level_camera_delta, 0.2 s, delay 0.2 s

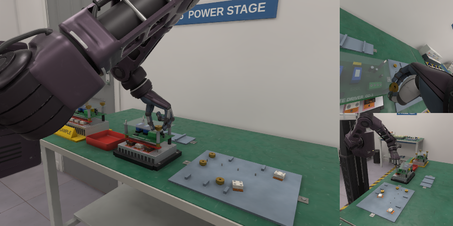R -30 200 634, -1 100 0, 96 0 26, 21, tips 12 23 104, 20 57 105, 5 57 105, -8 34 56, -18 33 50. Base. Camera 324, 1 24 97, 100 -2 0

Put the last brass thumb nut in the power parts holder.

R501499500500541499495t500505499i500497500m500496500r500500499l500500500 B500500500
